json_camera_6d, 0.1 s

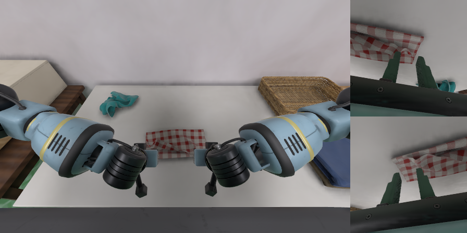R 116 143 480, 1 17 98, -100 0 0, 30. L -111 145 479, -1 17 99, -100 0 -1, 30. Base. Head 0 50. Camera 543, 0 -64 -77
{"right": {"position": [0.116, 0.143, 0.480], "rotation": [0.003, 0.985, -0.175, -1.000, 0.004, 0.005], "gripper": 0.030}, "left": {"position": [-0.111, 0.145, 0.479], "rotation": [0.001, 0.985, -0.172, -1.000, 0.000, -0.009], "gripper": 0.030}, "base": [0.000, 0.000, 0.000], "head": [-0.002, 0.872]}

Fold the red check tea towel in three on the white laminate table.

{"right": {"position": [0.116, 0.142, 0.478], "rotation": [0.004, 0.979, -0.202, -1.000, 0.005, 0.003], "gripper": 0.030}, "left": {"position": [-0.112, 0.144, 0.476], "rotation": [0.002, 0.980, -0.199, -1.000, 0.000, -0.010], "gripper": 0.030}, "base": [0.000, 0.000, 0.000], "head": [-0.002, 0.872]}
